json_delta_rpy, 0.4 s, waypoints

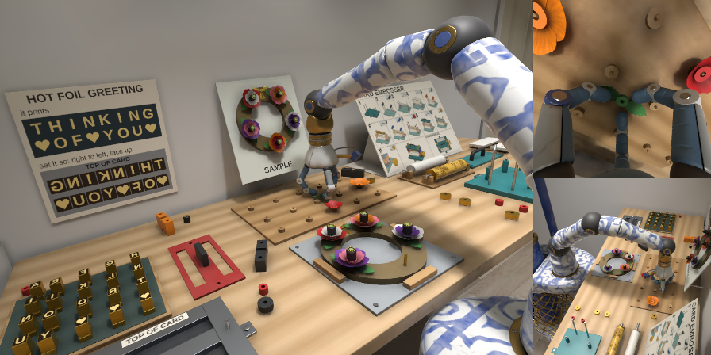R 615 -41 11, -1 0 -100, -18 98 0, 33, tips 0 -26 133, 21 12 132, -21 12 132. Base. Camera 6 460 344, 83 -45 -32, -50 -86 -9

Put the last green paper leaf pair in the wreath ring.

{"arm": {"position": {"x": -0.8, "y": 0.3, "z": -2.6}, "grip": 0.24, "thumb": {"thumb_x": 0.0, "thumb_y": 1.2, "thumb_z": -0.5}, "index": {"index_x": 1.2, "index_y": 0.5, "index_z": 0.6}, "middle": {"middle_x": -1.0, "middle_y": 0.3, "middle_z": 0.6}}}
